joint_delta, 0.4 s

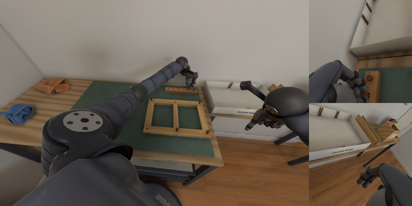R joints 77 22 -71 101 42 -107 85, 569 -65 170, 0 0 -100, 94 -34 0, 57, tips 15 10 124, 24 82 125, 7 83 125, -10 41 66, -22 39 59. L joints 57 31 -33 59 50 -66 -7, 723 314 67, 0 0 -100, -97 26 0, 5, tips 15 -36 124, 23 -56 126, 6 -57 126, -10 -40 62, -21 -40 56. Torso joints 650. Base. Camera 108 55 561, 49 48 -73, 70 -71 0

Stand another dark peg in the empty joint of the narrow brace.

R501500500500501499500499t500500500i500500500m500500500r500500500l500500499 L377613533766513440618495t501490497i499505498m500505498r500500496l500500498 B500500500
